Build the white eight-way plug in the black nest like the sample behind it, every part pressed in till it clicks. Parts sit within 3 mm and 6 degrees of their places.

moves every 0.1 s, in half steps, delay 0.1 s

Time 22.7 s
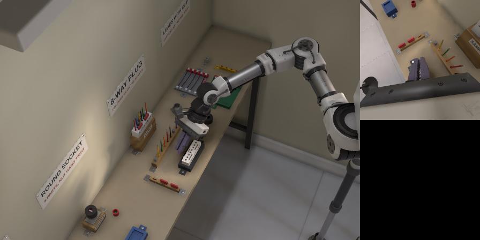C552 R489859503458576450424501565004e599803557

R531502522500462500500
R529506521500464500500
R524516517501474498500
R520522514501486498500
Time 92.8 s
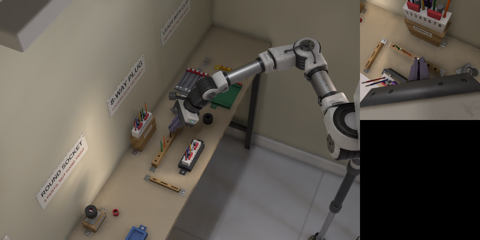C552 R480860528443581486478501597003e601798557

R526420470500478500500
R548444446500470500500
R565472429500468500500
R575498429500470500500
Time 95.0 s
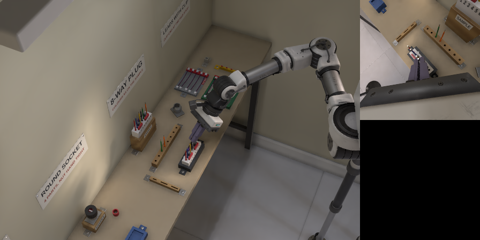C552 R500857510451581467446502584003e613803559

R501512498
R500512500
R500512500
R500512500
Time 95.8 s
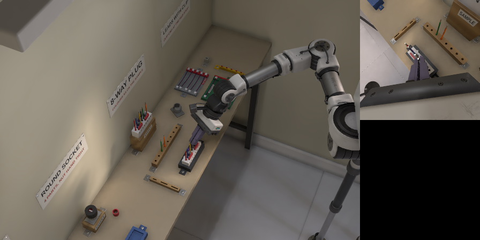C552 R500861510450580467446501584003e613805559

R500502500500500500500
R500502500501500498500
hold
hold
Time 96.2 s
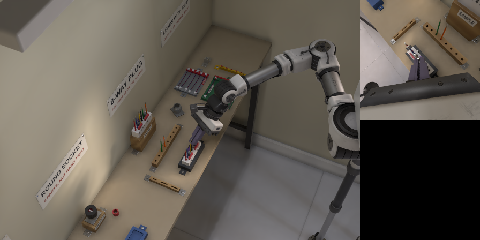C552 R500861510450580467446501584003e613804559

hold
hold
R501502498498500499510
R501502498500500497500
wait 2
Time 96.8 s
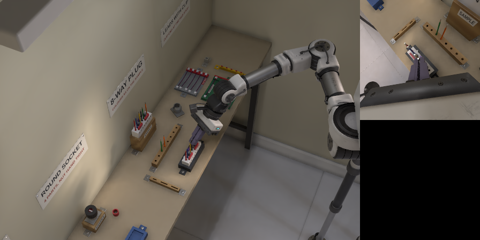C552 R500861510451581467446502584005e613804559

hold
hold
R502474504500504500500
R504450508500510500500
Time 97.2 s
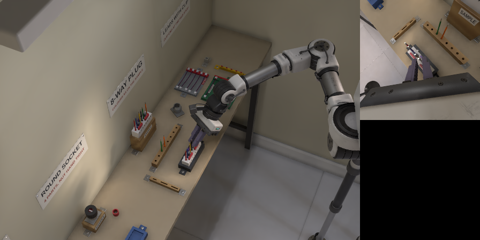C552 R500860510451581467447502585013e613803559

R496444509500522500500
R481456506500532500500
R463472503500538500500
R453484501500540500500
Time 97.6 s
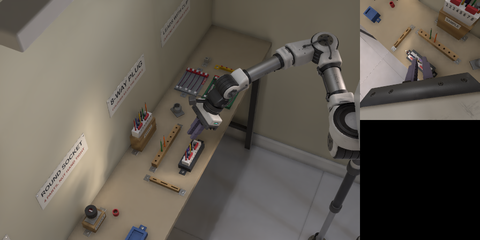C552 R497850511446581478465502594013e611794558

R448494500500540500500
R447502499502540501500
R448508500502540501500
R450512498499540502500
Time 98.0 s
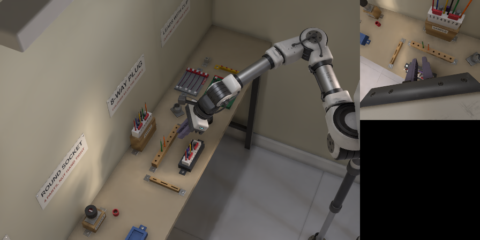C552 R486850511442581495492501600013e599788555

R453518501499540502500
R458524500500538500500e435502481
R468530500500530500500e444508482
R478532499500520500500e464510489
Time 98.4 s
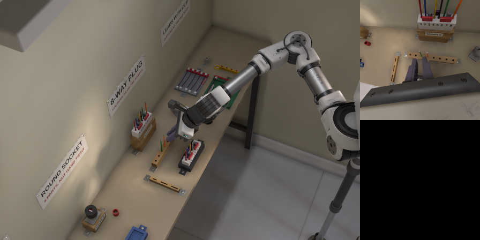C552 R477856511443581510520502598013e586789552

R489524502e483512496
R496512502e494506498
Re498502499
hold
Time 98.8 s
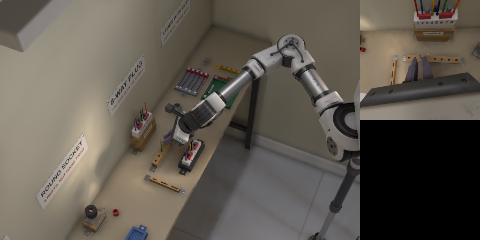C552 R476858511443581511522502598013e584790551

hold
hold
R492514501
R483526503
R482528502
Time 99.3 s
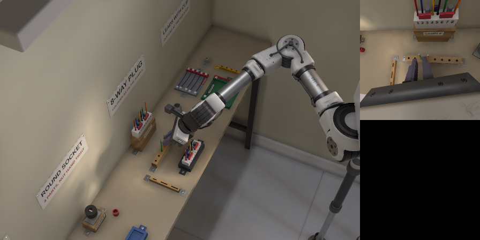C552 R474861511443581511522502598013e582792551

R486520502
R493510503
hold
hold
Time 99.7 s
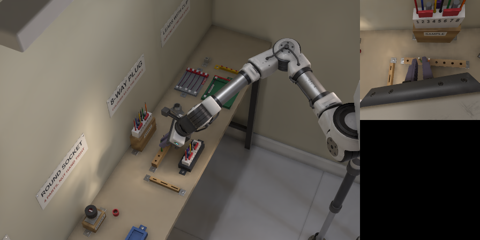C552 R472864512443581511522502598013e581794550

R500500500501500498487
hold
hold
hold
hold
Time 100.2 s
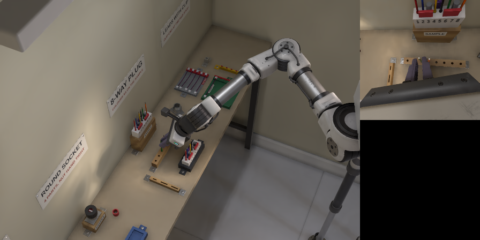C552 R472864512443582512522501598003e580794550

hold
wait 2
R500474500
R502450501500498500500
R509440501499486502500
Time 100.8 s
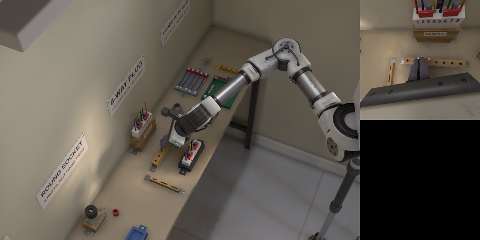C552 R472860512443582512522501598003e581791550

R519450501499474502500
R530462502500466500500
R540474502500464500500
R546486501500462500500
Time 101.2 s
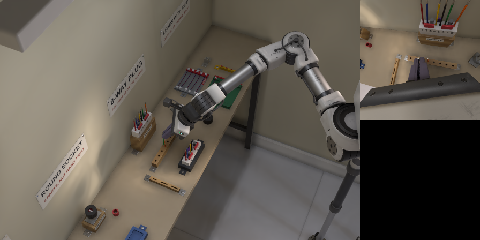C552 R477851512442581501503501600003e591787553

R548494502500464500500
R549500500500464500500
R549502500500464500500
R549500500500462500500
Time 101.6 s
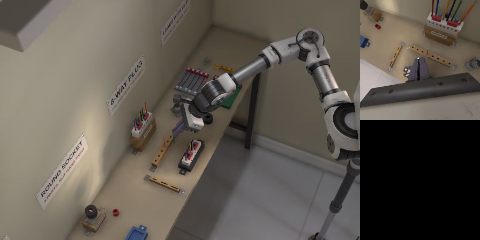C552 R487850512443581486477501597003e604790556

R549500500500462500500
R549504500500464500500
R544506500500468500500
R536514498500478500500
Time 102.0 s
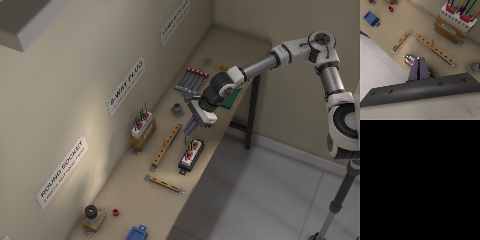C552 R497850512448580472453501588003e613797559

R526522499498488499500
R514520500498494499500
R504510501
R500504500
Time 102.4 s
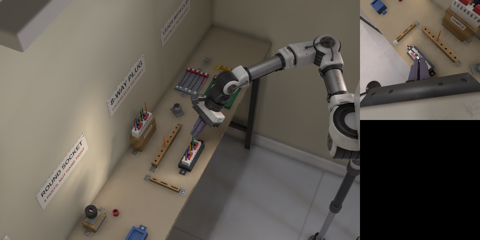C552 R501853512451580467446502584003e616800559

hold
hold
hold
R499502502
R499504502503502500500
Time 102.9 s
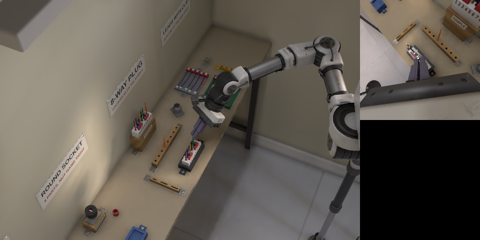C552 R501854512451580467446502584003e616800559

R499506502
R498508499
R500510500
R500512500
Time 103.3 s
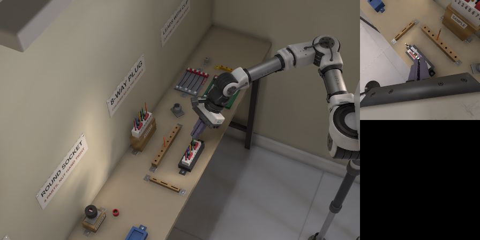C552 R501855512451581468447501585003e615800559

R500512500
R500514500
R500512500
R500512500
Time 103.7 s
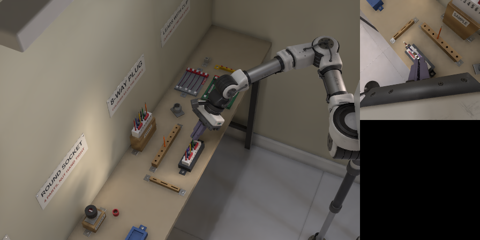C552 R501858512451581468447501585003e615801559

R500512500
R500512500
R500512500
R500512500
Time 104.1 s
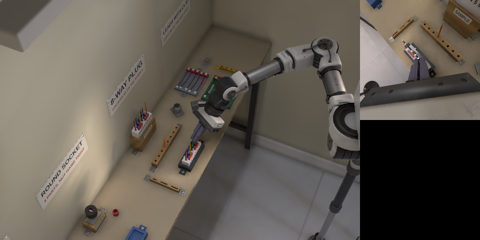C552 R501860512451581468447501585003e615802559

R500512500
R500518500
R500522500
R500502500
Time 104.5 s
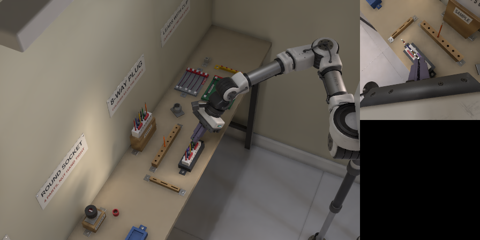C552 R501861512449580468447500585003e616803559

hold
hold
R501502498500500500500
hold
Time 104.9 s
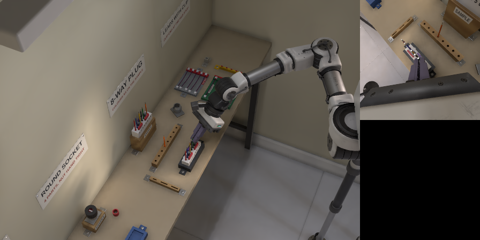C552 R501860512450581468447501585003e615803559

R500502500
R500502500501498498510
hold
hold
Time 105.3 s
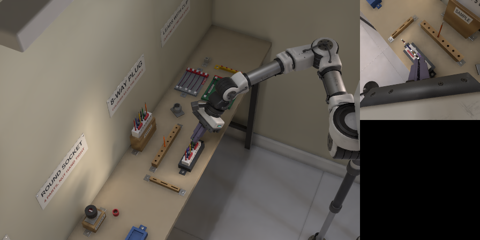C552 R501860512451581468446501584003e615803559

hold
hold
hold
hold
hold
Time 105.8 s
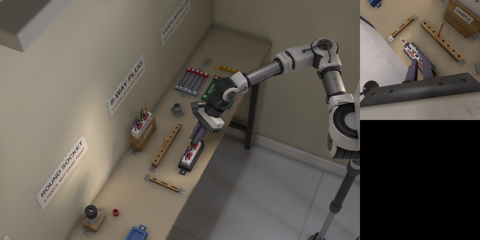C552 R501861512451581468446501584013e615803559

R503478502500502500500
R504456508498504499500
R491444513500512500500
R468450517500520500500
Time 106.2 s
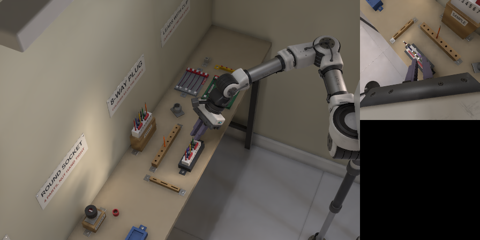C552 R501854514450581470449501586013e616799559

R438470518500528500500
R418494518498532499500
R415518516500532500500
R423530511499530502500
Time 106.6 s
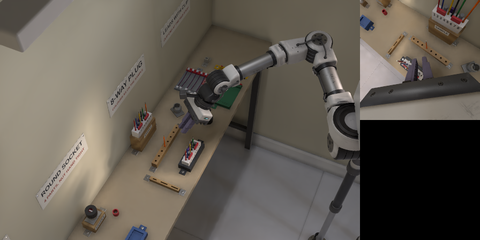C552 R486851517445581480468502595013e604793557

R447536506500522500500
R470536501500512500500
R488526499
R497514500
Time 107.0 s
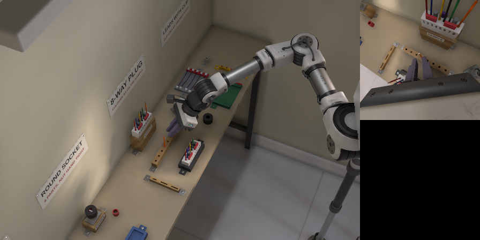C552 R479858518443581486479502598013e596795556

hold
R500502500
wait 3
R491512499500502500500
R481524496502502501500
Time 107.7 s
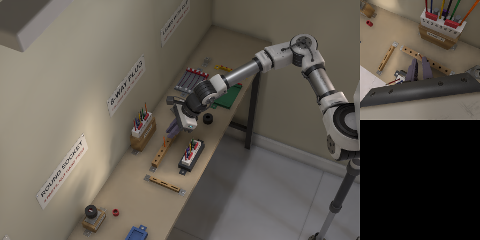C552 R478859518443581486479502598013e595795555

R479528495
R486522495
R494512498
R497504500
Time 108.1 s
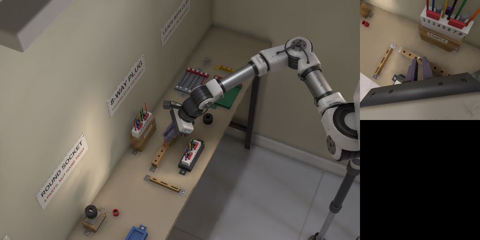C552 R475863517443581487479501598013e591798555

hold
R500500500500500500487
hold
hold
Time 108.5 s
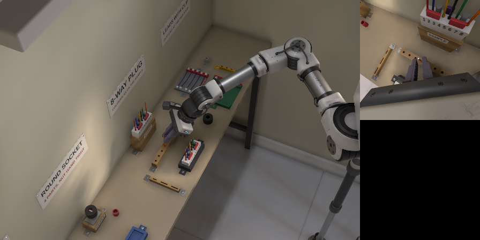C552 R475864517443581487479501598013e591798555

hold
hold
hold
hold
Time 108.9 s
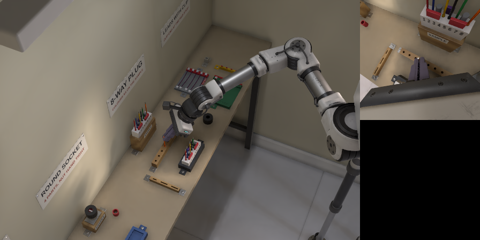C552 R475864517443581487479501598003e591798555

hold
R500472500
R503444502500502500500
R524430507500512500500
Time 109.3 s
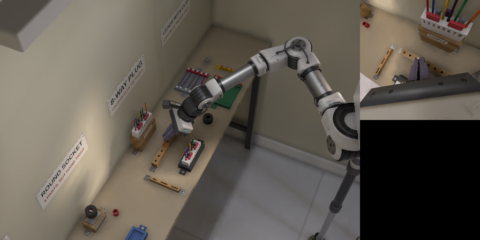C552 R475858517443581487480501598003e592795555

R550436513500522500500e550438502
R579456517500528500500e569442503
R596480517498530499500e584450503
R599498502498530499500e578466501
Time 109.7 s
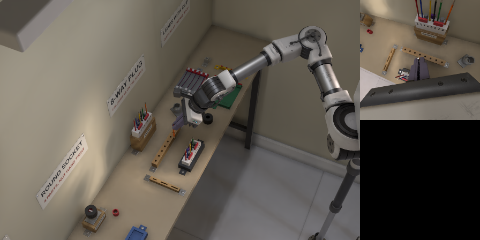C552 R492849521441581499501501600003e605784555

R591504486500528500500e564472499
R566516480500520500500
R538526485
R513524492
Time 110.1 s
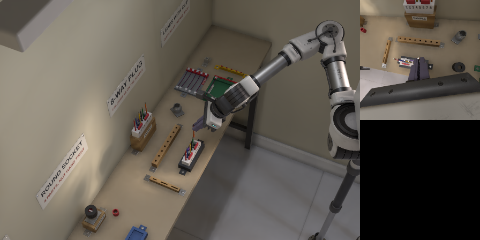C552 R504852518442581506512501599003e614781555

R502514497
R501504498500502500500
R500502500
R500500500500500500500
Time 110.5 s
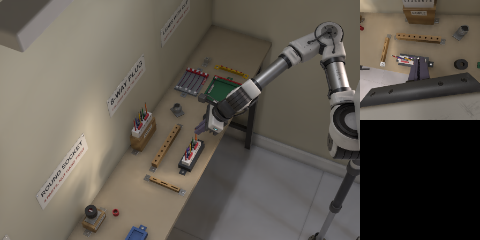C552 R504854517442581507513501599003e614783556

hold
hold
hold
R499502502
R498504503
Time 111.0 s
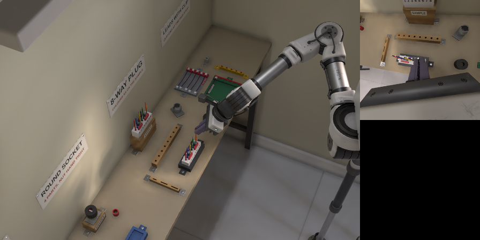C552 R504854517442581506513501599003e614783556

R499506502
R500508500
R500512500
R500512500
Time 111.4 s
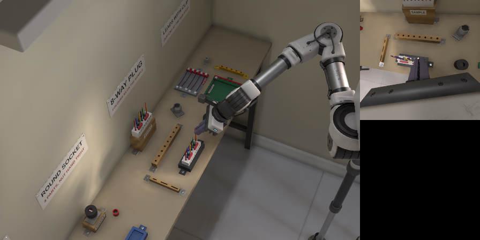C552 R504856518442581506513501599003e614784556

R498512499
R500512497
R500512500
R500512500
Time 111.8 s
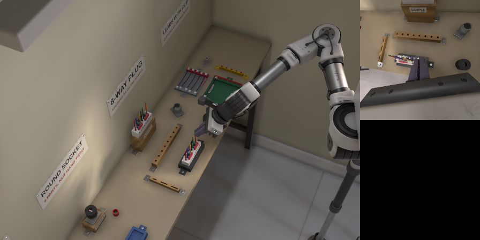C552 R504858517442581506513501599003e613786557

R500512500
R501512498
R501512498
R500512500
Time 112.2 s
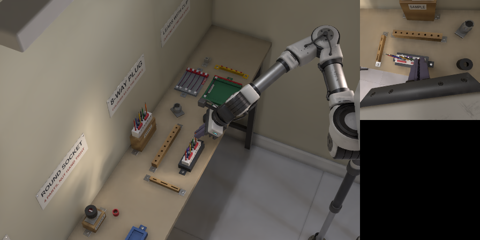C552 R504861517442581507513501599003e613788557

R500512500
R500514500
R500520500
R498500499500500500500
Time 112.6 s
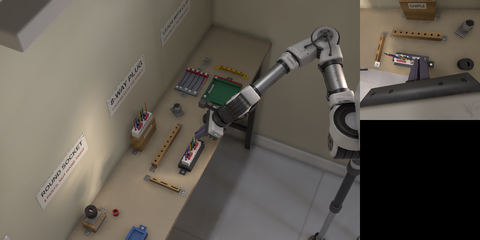C552 R504861518441580507513501599003e613789557

R500500500500500497500
hold
hold
hold
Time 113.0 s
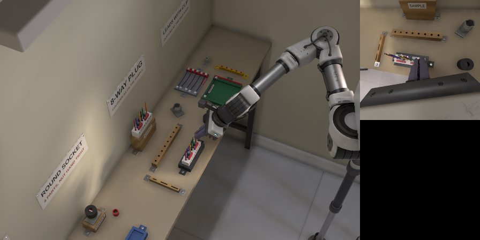C552 R504861517442581507513501599003e613789557

hold
R500500500500500500510
hold
hold
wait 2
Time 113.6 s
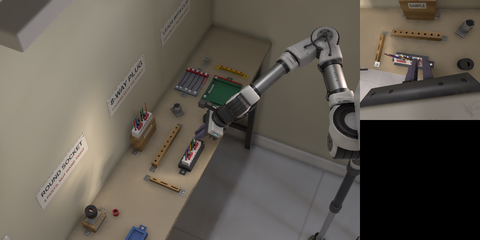C552 R504861517442581507513501599013e613789557

hold
R513482499
R530460496
R548442495
R561436494498500499540
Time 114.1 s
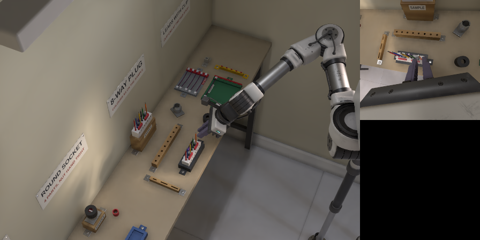C552 R509854517442581507513501599013e619783556

R566434493500500497540e579482490
R565436492500500500540e580494488
R553450494500500500540e565496488
R537466497500500500540e546486486
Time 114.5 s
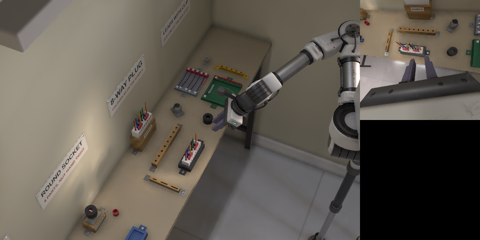C552 R522842515442581507513501599038e635780553

R518484498500500500532
hold
R500500500
hold
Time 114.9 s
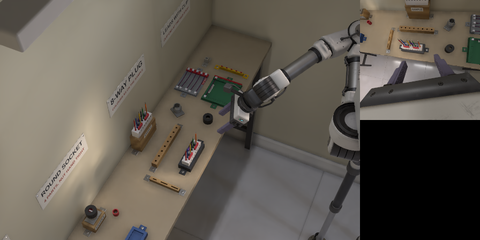C552 R525840515442581507513501599070e638779552

hold
hold
R500500500
hold
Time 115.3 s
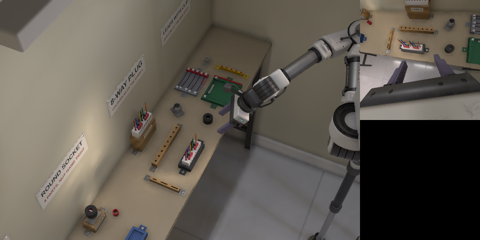C552 R525840515442581507513501599070e638779552

hold
hold
hold
hold
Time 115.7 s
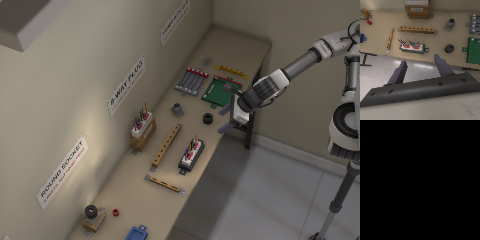C552 R525840515442581507513501599070e638779552

done
